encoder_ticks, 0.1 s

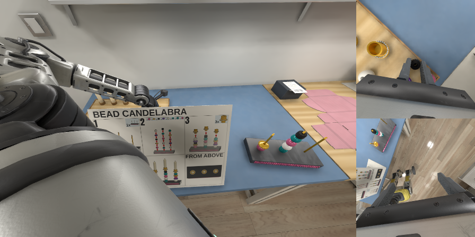R joints -9 137 38 86 -42 110 -154, 346 -312 523, 0 0 -100, 0 -100 0, 110. L joints 92 92 -129 116 -118 36 22, 351 400 32, 36 -9 -93, -24 -97 0, 24. Torso joints 465. Base. Head 44 48. Camera 97 55 517, 48 47 -74, 70 -72 0
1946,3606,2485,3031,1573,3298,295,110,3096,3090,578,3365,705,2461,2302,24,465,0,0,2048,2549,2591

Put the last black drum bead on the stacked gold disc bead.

1947,3605,2484,3033,1573,3299,295,110,3114,3114,610,3395,724,2513,2296,14,465,0,0,2048,2548,2590
